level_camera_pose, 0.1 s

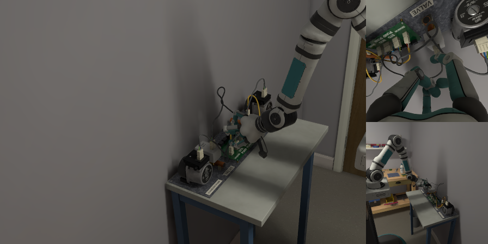R 114 856 1281, -59 60 54, -62 -77 19, 39, tips 0 28 99, 23 -7 146, 16 22 108, -16 22 108, -23 -7 147. Base. Camera 1010, -5 52 85, 100 9 0
R528714570441560554438423519039t500500500i500500500m500500500r500500500l500500500 B500500500

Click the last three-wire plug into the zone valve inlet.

R537712570453572551433433532039m500500501r500501501
